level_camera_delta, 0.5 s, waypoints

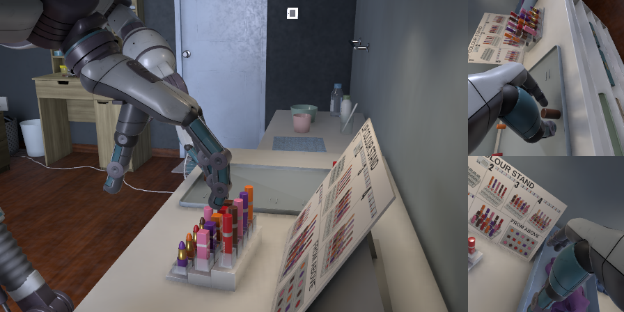R -88 209 550, 0 100 0, 97 0 -23, 119, tips 21 -14 152, 30 130 154, 6 130 155. L -79 421 1244, 43 90 11, -25 0 97, 19, tips 21 -31 153, 23 -86 155, 8 -54 93. Base. Camera 462, 0 30 96, 100 0 0

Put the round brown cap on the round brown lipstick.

R500500500500500500500t500500500i500500500 L500503500500500500494t500496500i500504500m500500500 B500500500
